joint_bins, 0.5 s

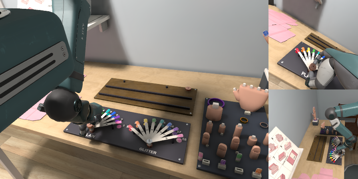R joints -10 88 133 -79 21, 306 71 828, 0 22 -98, 99 -12 -3, 15, tips 17 26 107, 18 68 108, 6 44 65. Torso joints 863. Base. Camera -45 -256 1273, 76 33 -56, 34 -93 -9

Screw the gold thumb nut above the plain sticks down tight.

123 125 129 130 77 40 128 128 128 127 128 128 128 128 133 128 128 128 128
